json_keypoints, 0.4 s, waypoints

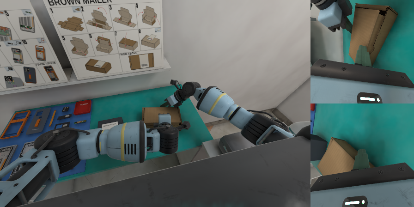R 578 -168 46, 26 58 -77, 56 -74 -36, 0. L 447 -129 96, 75 -15 -64, -63 12 -77, 0. Base. Head -13 49. Camera 121 -17 616, 64 -15 -75, -22 -97 0
{"right": {"points": [545.8, -237.2, 138.8, 572.0, -160.2, 50.0, 583.2, -175.0, 42.7]}, "left": {"points": [356.9, -111.4, 173.2, 440.7, -128.2, 88.4, 453.3, -130.6, 103.7]}, "base": [0.0, 0.0, 0.000], "head": [-0.226, 0.850]}

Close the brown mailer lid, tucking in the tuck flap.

{"right": {"points": [544.5, -236.3, 137.9, 570.0, -158.7, 49.3, 581.9, -174.3, 41.6]}, "left": {"points": [360.1, -111.8, 188.7, 444.0, -128.6, 104.0, 456.9, -131.0, 119.8]}, "base": [0.0, 0.1, 0.000]}
